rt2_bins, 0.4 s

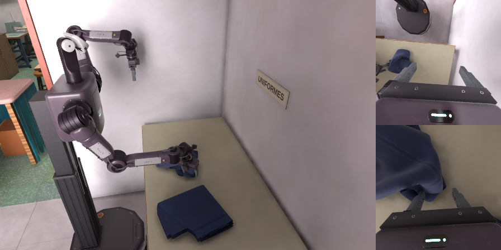R 591 -102 43, 18 18 -97, 80 -61 3, 70. L 313 420 484, 0 0 -100, 0 100 0, 110. Base. Camera 385 -1174 1033, 15 84 -52, 98 -19 -1

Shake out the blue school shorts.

0 128 128 126 128 127 128 93 128 128 128 128 128 128 0 128 128 128
